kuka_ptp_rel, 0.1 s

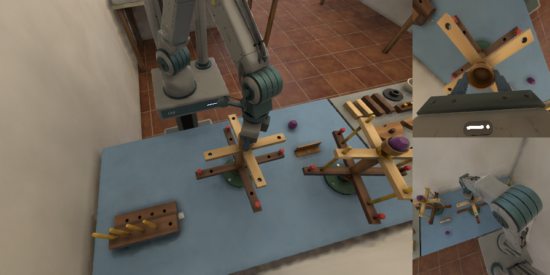R joints -35 19 -16 108 6 53 137, 489 170 288, 1 0 -100, -86 51 -1, 57. Torso joints 550. Base. Camera 767 -11 799, -53 9 -84, 24 97 -5

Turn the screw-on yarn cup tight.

GRIP(54.6)
